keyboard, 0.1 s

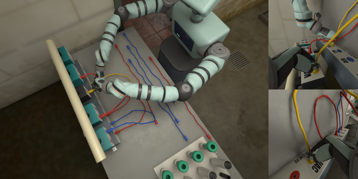R -274 860 363, -74 67 -11, 47 39 -80, 0, tips 16 31 103, 14 46 104, 5 37 54. L -228 710 252, -64 72 -28, 49 10 -87, 0, tips 16 -33 103, 14 -47 104, 6 -37 53. Base. Camera 912, -2 94 34, 100 2 0

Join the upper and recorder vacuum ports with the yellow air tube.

R> middle 0 1 -1
